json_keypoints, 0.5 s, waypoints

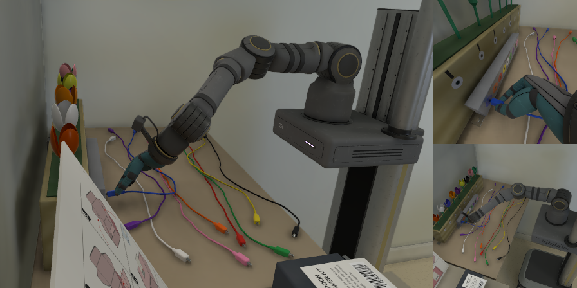R 663 166 38, 64 25 -72, -2 -94 -34, 0, tips 13 31 104, 13 50 105, 5 38 53. Base. Camera 740 908 413, -34 -88 -33, -94 33 10
{"arm": {"points": [585.6, 136.0, 125.1, 663.1, 175.5, 41.9, 662.7, 156.7, 35.0], "thumb": [12.9, 31.2, 104.2], "index": [13.2, 49.6, 105.0], "middle": [5.3, 37.8, 52.8]}, "base": [0.0, 0.0, 0.000]}

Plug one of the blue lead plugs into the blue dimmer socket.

{"arm": {"points": [594.3, 137.7, 124.5, 671.9, 177.3, 41.3, 671.6, 158.5, 34.5], "thumb": [15.8, 49.1, 97.2], "index": [17.1, 31.0, 97.3], "middle": [5.2, 37.4, 53.4]}}
